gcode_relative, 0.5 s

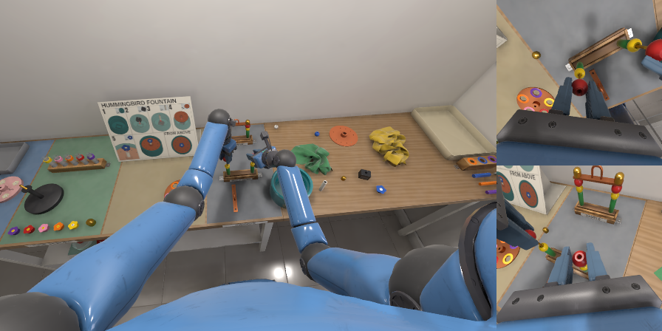R 641 -84 173, 65 40 -65, 53 -85 0, 26. L 639 33 166, 0 0 -100, -64 -76 0, 26. Base. Camera 101 -8 891, 56 -6 -83, -11 -99 0

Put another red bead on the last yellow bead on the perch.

T1 G91 G1 X-0.7 Y0.2 Z-5.9 A0.0 B0.0 C0.0 S0.0
T2 G91 G1 X0.1 Y-0.5 Z-5.3 A0.0 B0.0 C0.0 S0.0
